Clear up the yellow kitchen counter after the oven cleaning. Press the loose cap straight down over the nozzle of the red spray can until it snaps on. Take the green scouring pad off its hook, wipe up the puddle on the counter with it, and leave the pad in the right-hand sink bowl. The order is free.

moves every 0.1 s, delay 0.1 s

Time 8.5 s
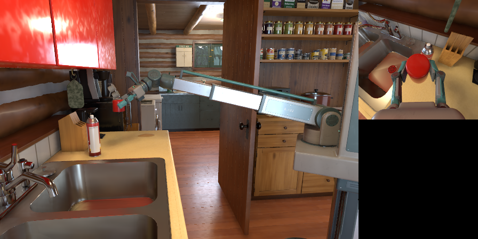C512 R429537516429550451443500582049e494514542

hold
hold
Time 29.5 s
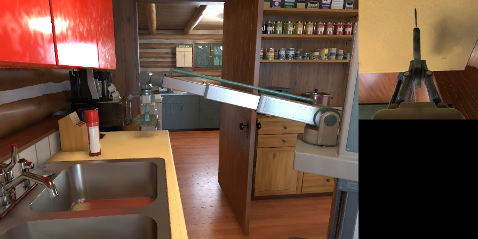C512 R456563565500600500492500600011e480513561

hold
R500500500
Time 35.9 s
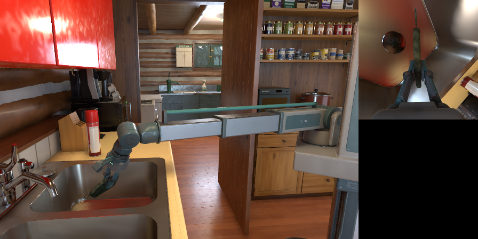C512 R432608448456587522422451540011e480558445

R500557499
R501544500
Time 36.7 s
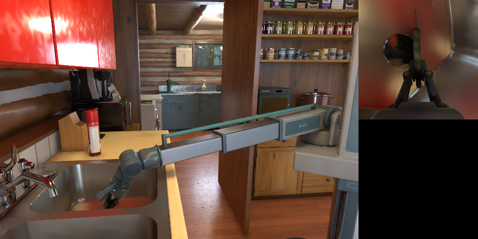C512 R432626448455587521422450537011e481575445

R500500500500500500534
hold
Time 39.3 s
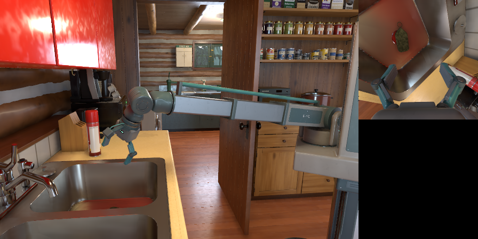C512 R443571442455587521422450537096e492526440

hold
hold
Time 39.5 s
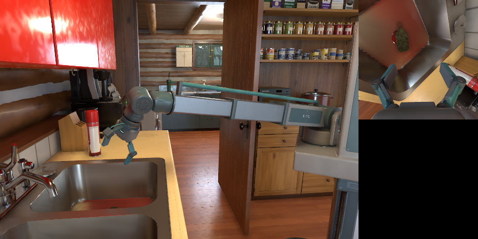C512 R443571442455587521422450537096e492526440

hold
hold
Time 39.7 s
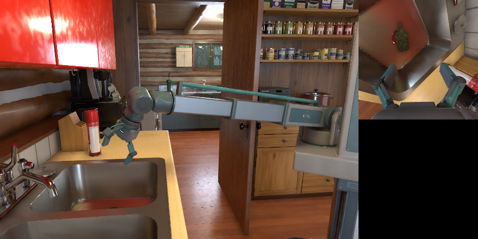C512 R443571442454587521422450537096e492526440

hold
hold
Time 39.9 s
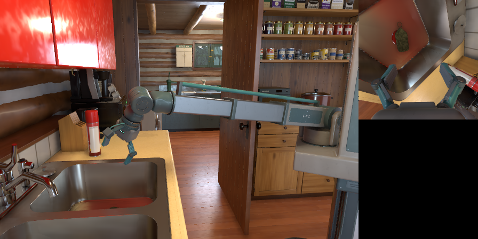C512 R443571442454587521422450537096e492526440

hold
hold
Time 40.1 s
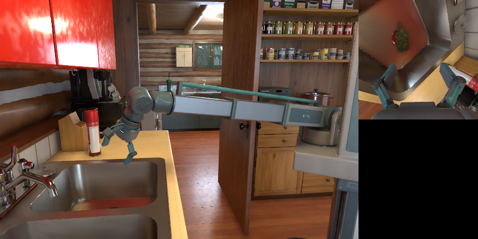C512 R443571442454587521422450537096e492526440

hold
hold
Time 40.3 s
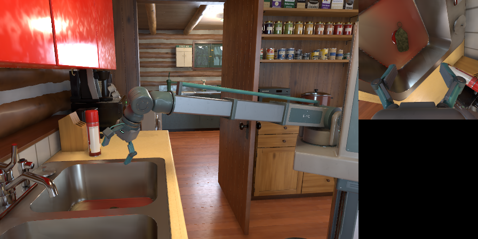C512 R443571442454587521422450537096e492526440

hold
hold
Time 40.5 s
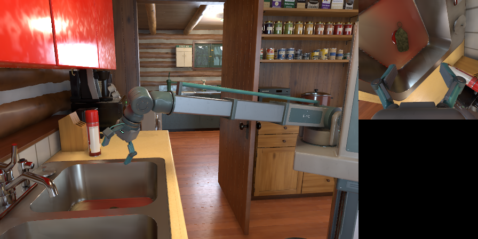C512 R443571442454587521422450537096e492526440

done
